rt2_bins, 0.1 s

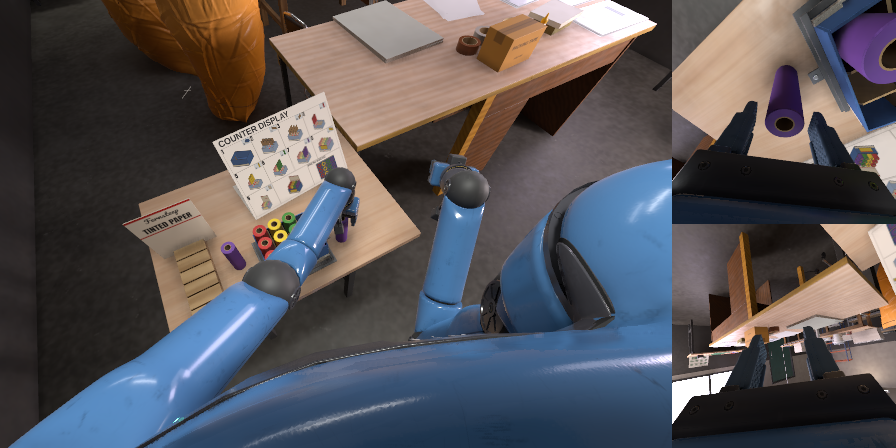R 475 -458 1190, 68 -42 -60, 52 85 0, 47. L 540 -204 980, 13 -9 -99, 57 82 0, 63. Base. Camera 94 -23 1755, 48 -17 -86, -34 -94 0

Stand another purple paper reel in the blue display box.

0 128 128 128 128 128 128 128 128 128 128 128 128 128 192 128 128 128
